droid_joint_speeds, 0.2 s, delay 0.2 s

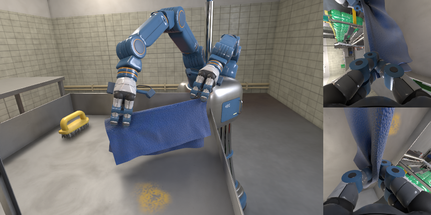R joints 55 34 -15 65 16 32 -53, 344 -793 1078, 35 -43 -83, 82 -28 49, 0, tips 0 -13 116, 16 7 119, -17 7 119. L joints -59 91 -3 27 17 25 -13, 412 -548 1108, 25 -81 -54, -41 42 -81, 0, tips 0 4 115, 17 -5 118, -19 -10 120. Torso joints 253. Camera 812 -989 1275, -77 56 -32, 60 80 -4

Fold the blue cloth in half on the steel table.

[0.00, 0.00, 0.00, 0.00, 0.00, 0.00, 0.00, 1.00, 0.000, 0.000, 0.000, 0.000, 0.000, 0.000, 0.000, 0.000, 0.000, 0.00, 0.00, 0.00, 0.00, 0.00, 0.00, 0.00, 1.00, 0.000, 0.000, 0.000, 0.000, 0.000, 0.000, 0.000, 0.000, 0.000, 0.000]
